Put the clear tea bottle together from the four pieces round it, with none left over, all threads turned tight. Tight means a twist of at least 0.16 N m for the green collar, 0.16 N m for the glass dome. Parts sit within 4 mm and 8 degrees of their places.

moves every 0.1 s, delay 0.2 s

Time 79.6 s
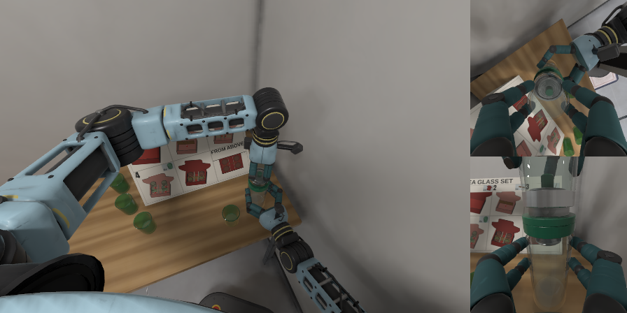C553 R511653332461505592592500540058t519464630i519538631m481539631r481464631e560616218 L511624334500600500474500403039t519527630i519472630m481471630r481528631e431570313 E516552

L497503498500562500500i502537483m502537483r502463484
L497503498500566500500i502537483m502537483r502463484
L497503498500567500500i502537483m502537484r502463484
L497503498500568501500i502537483m502537484r502463484
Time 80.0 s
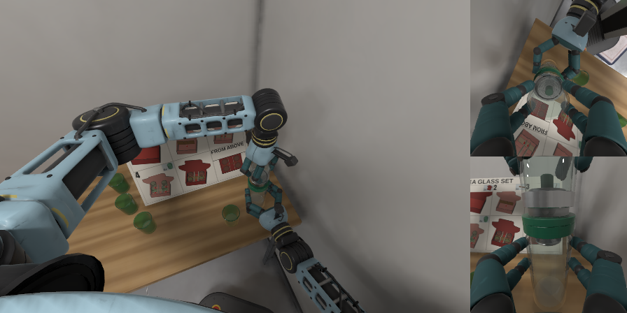C553 R511653333461505592592500539058t518464630i519538631m481538631r481464631e560616218 L511624334501600501421501438039t519527630i519472630m481471630r481528631e431568314 E516552

L497502498500568501500i502537483m502537484r502463484
L497502498500568501500i502537483m502537484r502463484
L497503498500568500500i502537483m502537483r503463484
L497502498500568500500i502537483m502537483r503463484
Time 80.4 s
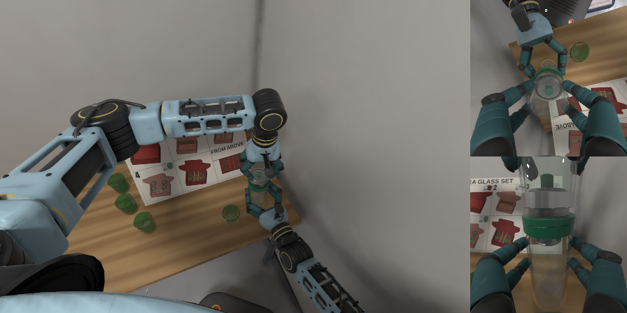C553 R511653332461505592592500539058t518464630i519538631m481538631r481464631e560616218 L511624334500600501401500513039t519527630i519472630m481471630r481528631e431566314 E516552

L497502498500568500500i502537483m503537483r503463484
L497502498500567501500i503537483m503537484r503463484
L497502498500567501500i503537483m503537484r503463484
L497502498500568501500i503537483m503537484r503463484
